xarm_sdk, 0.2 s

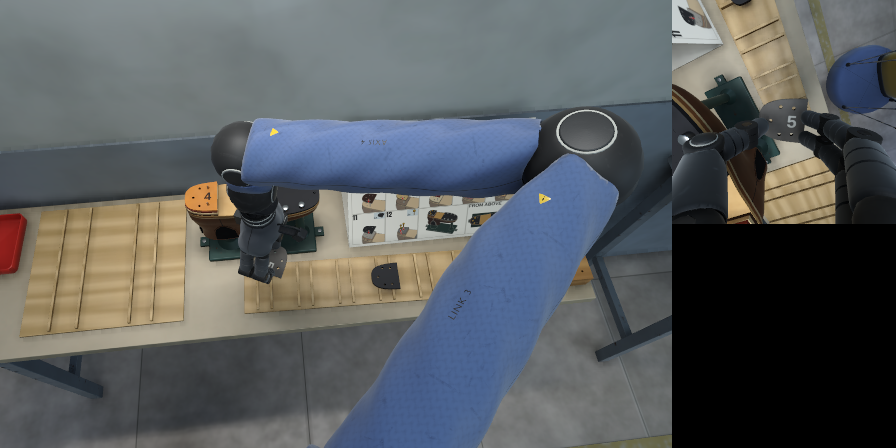R 616 -250 963, 0 0 -100, -89 45 0, 41, tips 0 -32 176, 15 31 178, -15 31 178. Base. Camera 197 -320 1898, 45 -7 -89, -12 -99 2
arm.set_servo_cartesian([616.2, -249.5, 963.3, -180.0, 0.1, -116.6])
arm.set_gripper_position(227)
arm.move_thumb(0.0, -31.9, 176.4)
arm.move_index(15.2, 31.2, 177.9)
arm.move_middle(-15.2, 31.2, 178.0)
base.move(0.0, 0.0, 0.0)

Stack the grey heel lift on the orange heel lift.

arm.set_servo_cartesian([618.3, -239.1, 977.4, -180.1, 0.1, -107.1])
arm.set_gripper_position(143)
arm.move_thumb(0.0, -26.6, 174.9)
arm.move_index(15.2, 26.8, 176.9)
arm.move_middle(-15.2, 26.8, 176.9)
